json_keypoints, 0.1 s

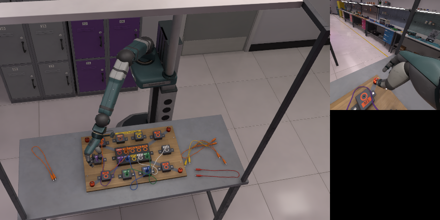R 475 655 160, -14 47 -87, 91 42 8, 16, tips 15 25 124, 15 69 125, 6 43 74. Base. Camera 537 1666 1846, -24 -59 -77, -96 26 10
{"arm": {"points": [491.7, 598.9, 265.0, 458.6, 647.5, 158.9, 491.2, 662.4, 161.6], "thumb": [15.2, 25.0, 124.3], "index": [15.2, 68.8, 125.4], "middle": [6.4, 43.0, 73.9]}, "base": [0.0, 0.0, 0.000]}

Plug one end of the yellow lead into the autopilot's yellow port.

{"arm": {"points": [491.8, 599.2, 263.8, 458.8, 647.8, 157.7, 491.0, 662.6, 160.4], "thumb": [15.5, 25.3, 124.3], "index": [15.0, 68.4, 125.3], "middle": [6.3, 43.1, 73.8]}, "base": [10.7, 0.3, 0.060]}
